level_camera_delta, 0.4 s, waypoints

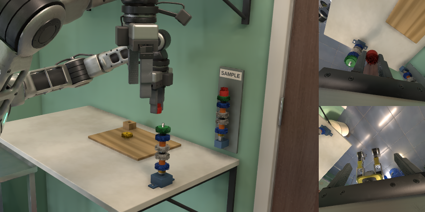R -36 176 781, 0 100 0, 24 0 -97, 110. L 1 343 1202, 0 100 0, 47 0 88, 29. Base. Camera 1402, 1 27 96, 100 -3 0

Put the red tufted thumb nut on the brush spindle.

R500500500 L517500434500471500472 B500500500
